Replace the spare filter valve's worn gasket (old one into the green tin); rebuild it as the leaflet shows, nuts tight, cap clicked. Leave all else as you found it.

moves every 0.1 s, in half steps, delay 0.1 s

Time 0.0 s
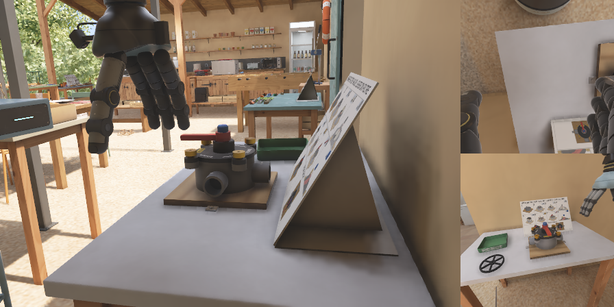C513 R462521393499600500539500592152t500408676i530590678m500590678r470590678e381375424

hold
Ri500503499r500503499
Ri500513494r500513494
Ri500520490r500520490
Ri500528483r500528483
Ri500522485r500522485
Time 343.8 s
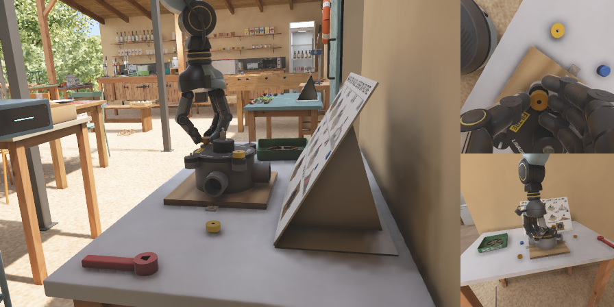C513 R483542481500600500598500521022t500479675i530514676m500524678r470514676e407387463

R502500501500610500500
R502500501500608500500
R503500499500608500500e492506553
R503500499500608500500
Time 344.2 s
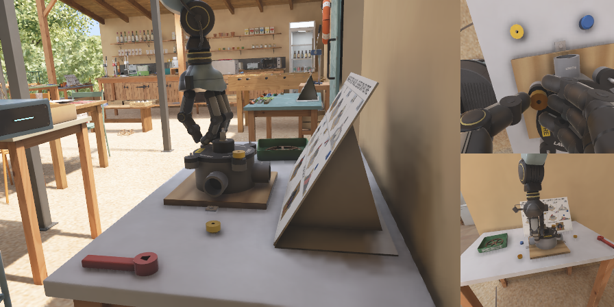C513 R483542482500600500585500448022t500479675i530514676m500524678r470514676e405387472

R503500499500608500500
R503500499502608501500
R503500499502608501500
R503500499500608500500
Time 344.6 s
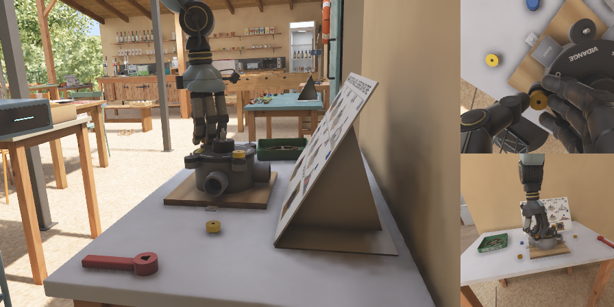C513 R483542482500600500525500403022t500479675i530514676m500524678r470514676e403389482

R501500498500608500500
R501500498500608500500
R502500497500610500500t500511497i500499500m500487496r500499500
R502500497500608500500
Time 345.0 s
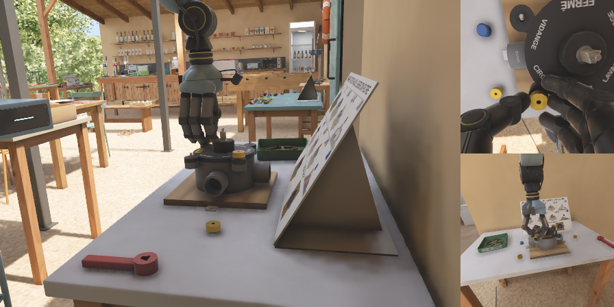C513 R484542482500600500451500413022t500479675i530514676m500524678r470514676e401391492

R502500497500606500500
R502502497500592500500e494522550
R501502498500554500500t500511496i500499500m500485496r500499500
R499500497500520500500
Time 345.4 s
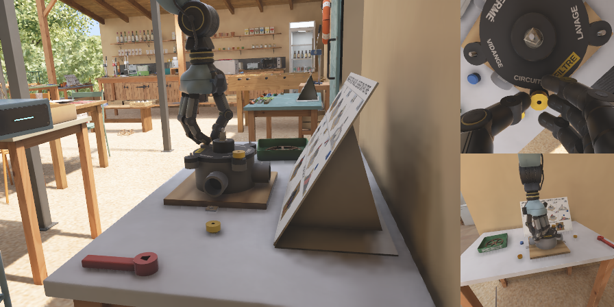C513 R484542482500600500406500467022t500479676i530513676m500524678r470513676e400395502

R499500497
hold
Rt500510497m500486496
Rt500505499m500494499
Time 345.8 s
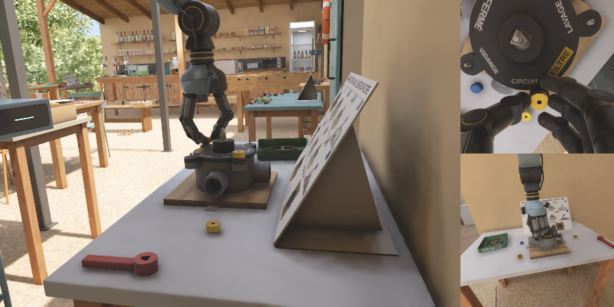C513 R484542482500600500403500476022t500479676i530513676m500524679r470512676e400396504

R500502500500496500500t500499500m500500501
R500502500500468500500i500501500m500501500r500501500
R498502499500428500500i500502500r500502500
R497500501501402498500t500499499m500501499
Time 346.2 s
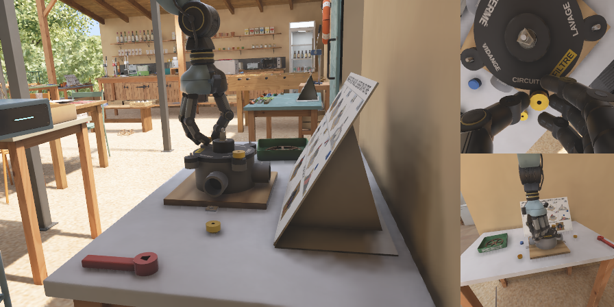C513 R484542482500600500407500462025t500478676i530513676m500526679r470513676e400395503

R497498501500394500500t500498499i500503500m500501499r500503500
R496498502500392500500t500495500i500507501m500505500r500507501
R499498502500390500500t500492500i500511502m500505500r500511502
R497500501500392500500i500510502m500503500r500510502
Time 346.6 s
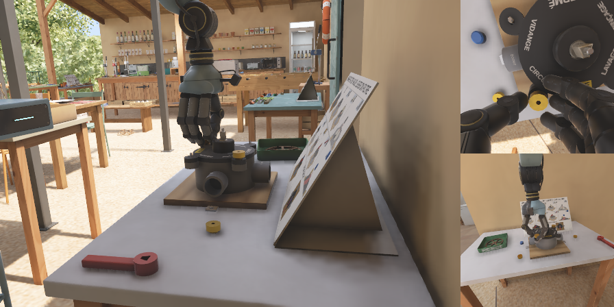C513 R484542482500600500458500409031t500474676i530518676m500529679r470518677e402391493

R497500501500392500500t500497500i500507501m500500499r500507501
R497500501500392500500m500498500
R498498499500392500500i500502500m500498500r500502500
R498498496500392500500m500498500
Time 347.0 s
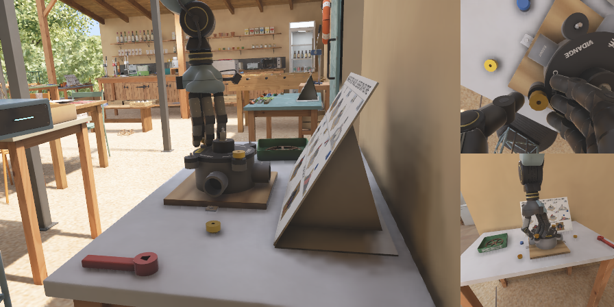C513 R483542482500600500533500405037t500470676i530526678m500529678r470526678e403389483

R497500498500392500500i500501500r500501500
R498500496500392500500e507496457
R498500499500392500500
R498500499500392500500
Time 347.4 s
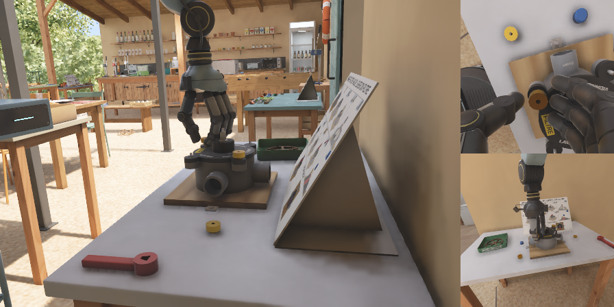C513 R483542482500600500589500454035t500470676i530527678m500528678r470527678e405387473

R499500497500392500500
R500500496500392500500
R502500497500392500500
R501500498500392500500
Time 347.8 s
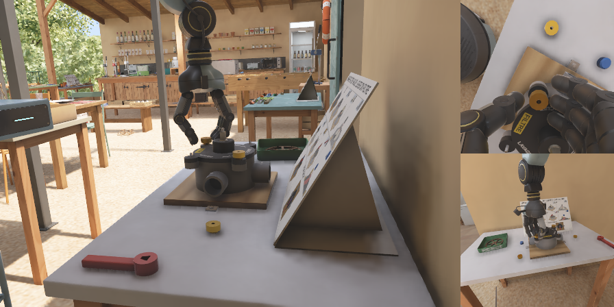C513 R483542481500600500596500529035t500470676i530527678m500528678r470527678e407387464

R501500498500392500500
R501500498500392500500
R501500498500392500500
R501500498498392499500
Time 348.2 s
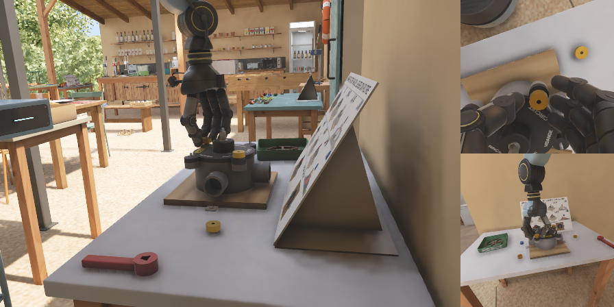C513 R483542481500600500549500587035t500470676i530527678m500528678r470527678e409388454

R501500498498392499500
R503500499499392502500
R503500499499392502500
R502502501500392500500
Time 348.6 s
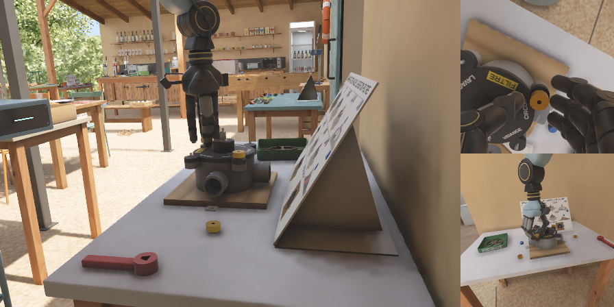C513 R484542481500600500475500597035t500470676i530527678m500528678r470527678e411390445

R501500503500392500500
R502500501500392500500e512516456
R502500501500392500500
R499500502500394500500
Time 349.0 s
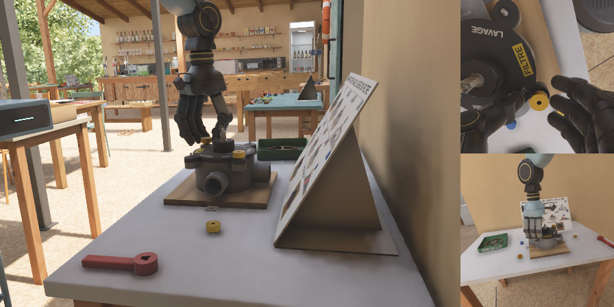C513 R484542481500600500415500553035t500470676i530527678m500528678r470527678e414393435

R499500502500406500500
R500502500500442500500
hold
R500500500
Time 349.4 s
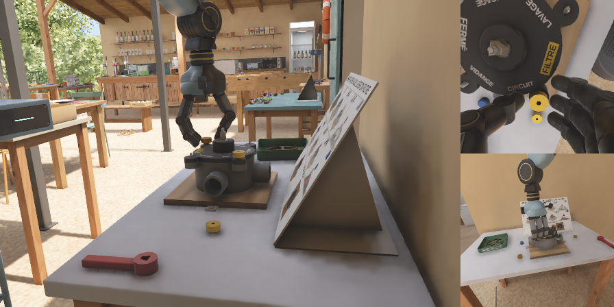C513 R484542481500600500400500501035t500470676i530527678m500528678r470527678e416397427

R500500500500500500500
hold
Rt500501500
R500498500500502500500t500504500i500497500m500496500r500496500
R502498501500504500500t500508500i500493500m500492500r500493500
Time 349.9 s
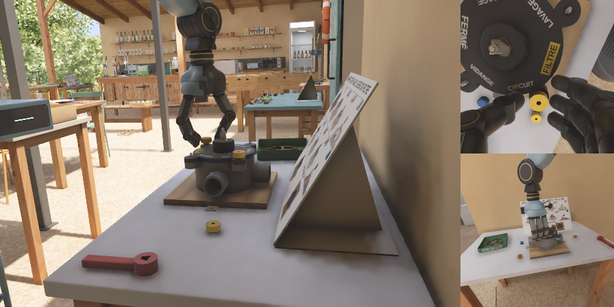C513 R484542481500600500400500501035t500470676i530527678m500528678r470527678e416397427

Rt500510500i500490500m500490500r500490500
R501500498500504500500t500501500i500501500m500499500r500501500
R501500498500504500500t500502498i500502499m500498498r500501499
R503500499500504500500t500506496i500500498m500495497r500500498
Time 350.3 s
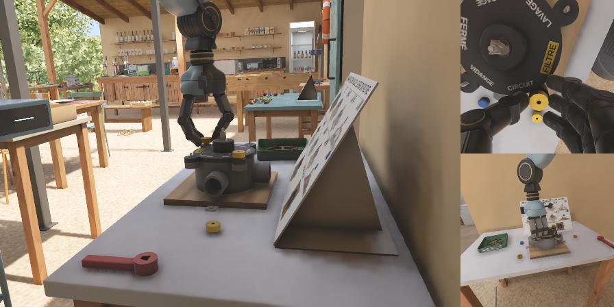C513 R484542482500600500400500503025t500477676i530520678m500525679r470520678e416397427

R502500501500528500500t500510495i500496498m500493497r500496498
R501500498501566498500t500508497
R499498497501594498500t500508498i500496500m500490498r500496500
R498498496500606500500r500497500
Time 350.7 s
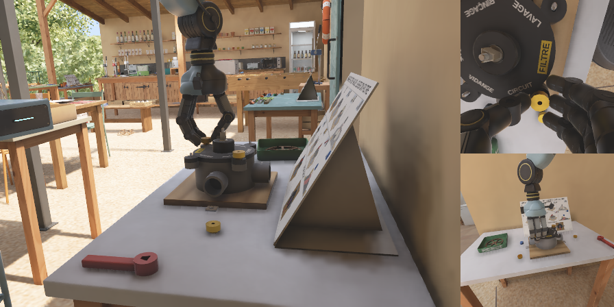C513 R484542481500600500403500525023t500480674i530520676m500526678r470519676e416395430

R498498496500608500500m500489497
R497498498500608500500t500508498i500498500m500488497r500498500
R497498498500608500500i500498500r500498500
R498500499500608500500t500509497m500487497
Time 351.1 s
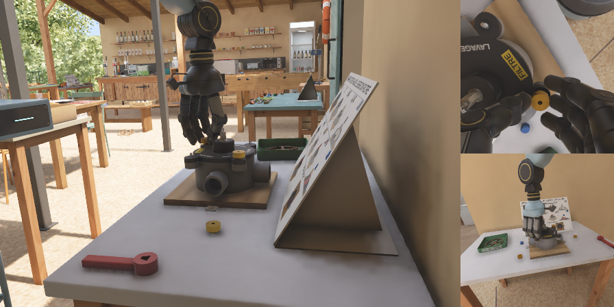C513 R484542481500600500446500584023t500480674i530517676m500526678r470516676e413391439

R497498501500608500500i500498500r500498500
R497498501500608500500t500509497m500486496
R497500501500610500500m500486496
R497500501501610498500t500510497i500499500r500499500
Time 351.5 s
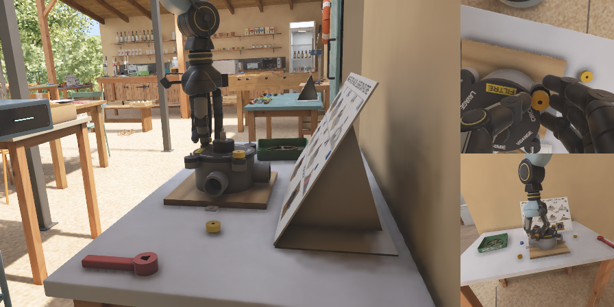C513 R483542481500600500519500598022t500480675i530515676m500526679r470514676e410389449

R499500502501608498500
R499500502500608500500
R501500503500608500500
R501500503500608500500
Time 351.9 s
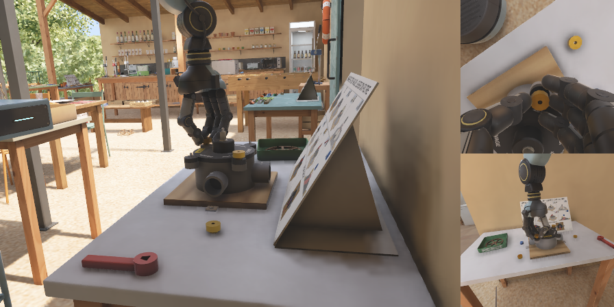C513 R482542481500600500582500558022t500480675i530514676m500526679r470514676e408387458

R501500503500608500500
R502500501502608501500
R502500501500608500500e490502552
R502500501500610500500
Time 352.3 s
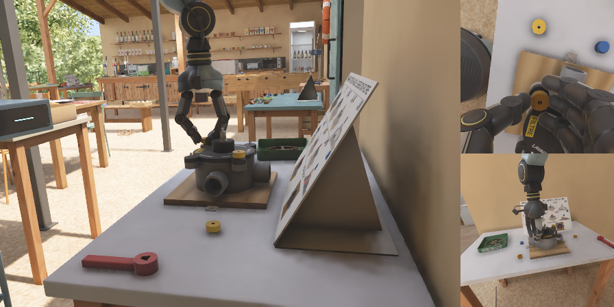C513 R482542482500600500599500485022t500480675i530514676m500525679r470513676e406387467

R503500502500610500500
R503500499500608500500
R503500499500608500500
R503500499500608500500
